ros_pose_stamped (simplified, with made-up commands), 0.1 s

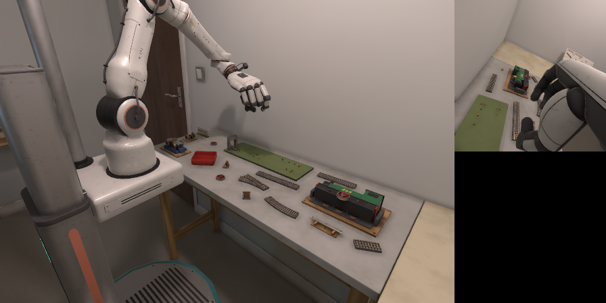R 582 -124 1100, 10 -30 -95, -22 -94 28, 23, tips 24 35 154, 24 97 157, 9 62 106, -14 57 94, -31 56 84. Camera -232 -722 1376, 65 63 -42, 69 -72 -2
pose: {position: {x: 0.5818, y: -0.1242, z: 1.0997}, orientation: {x: 0.982, y: -0.103, z: 0.064, w: 0.147}}
gripper: {position: 0.0229}
thumb: {thumb_x: 0.0235, thumb_y: 0.0354, thumb_z: 0.1543}
index: {index_x: 0.0241, index_y: 0.0972, index_z: 0.1566}
middle: {middle_x: 0.0086, middle_y: 0.0619, middle_z: 0.1058}
ring: {ring_x: -0.0140, ring_y: 0.0568, ring_z: 0.0939}
little: {little_x: -0.0307, little_y: 0.0558, little_z: 0.0843}

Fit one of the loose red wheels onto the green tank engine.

pose: {position: {x: 0.5989, y: -0.0757, z: 1.0824}, orientation: {x: 0.991, y: -0.051, z: 0.056, w: 0.113}}
thumb: {thumb_x: 0.0237, thumb_y: 0.0351, thumb_z: 0.1541}
index: {index_x: 0.0240, index_y: 0.0970, index_z: 0.1561}
middle: {middle_x: 0.0086, middle_y: 0.0620, middle_z: 0.1059}
ring: {ring_x: -0.0139, ring_y: 0.0570, ring_z: 0.0946}
little: {little_x: -0.0304, little_y: 0.0559, little_z: 0.0842}
